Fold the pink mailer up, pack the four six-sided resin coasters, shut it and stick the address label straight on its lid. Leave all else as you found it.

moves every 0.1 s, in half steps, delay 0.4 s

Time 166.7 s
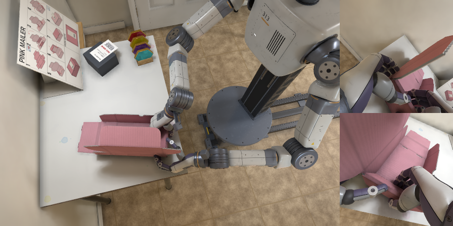C567 R490731325519595473402518494039t515522624i521575625m504578626r488574621l473572609e507697421 L488722306425520563558477578064t520504624i522425625m505425624r488425622l472405607e620720303

R508502498508500504500t499504500l500501500 L495482510508484504500i501498499
R506498498512502505500t499504500l500501500 L496484508506488504500
R506498498516502505500t500503500 L497492503i502495499
R505498496519502506500t500503500 Li501497499m500500499
R504498494519500506500t500504500 Li500499500
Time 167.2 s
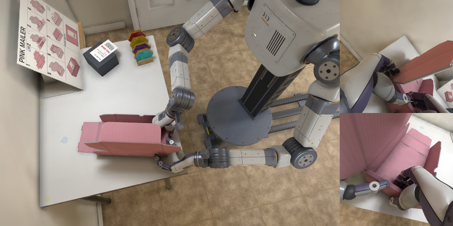C567 R492732325519594473402518493034t516528624i521576625m504578626r488575622l473566609e508698421 L488722306424519562558476578061t519504624i520429626m503427626r488425622l472405607e620722305

R503496497516500505500 Lm500499499
R501496497512500505500t500499500m500499500l500503500
R500500500508500504500t502512496i500492499m500495499r500498500l500506500 L500500500i500501500
Rt503526489i500485497m500491498r500496499 Lm500501501
Rt504533483i500480495m500490497r500495499 Lm499502502
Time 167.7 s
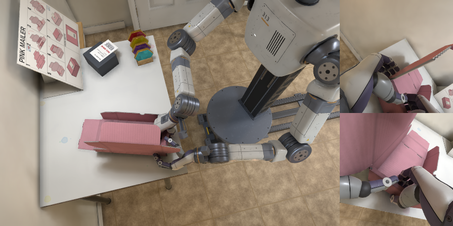C567 R493732325515598486401515497029t515533624i521577625m504578626r488575622l472567609e509695414 L487719307420516557553475581060t512501624i522425625m504426625r488425622l472405607e619725310

Rt504525487r500496499 Lm499504502
Rt503516492i499483495m500493497r500497500l500498500 Li499502500
Rt503514493m500493498r500497500 Li499501500m501505500
Rt504515493i499483495m500493498r500497500 Lm501505498
R502500499494500500500t503510496i500489498m500495499l500498500 Li500499500m502503497
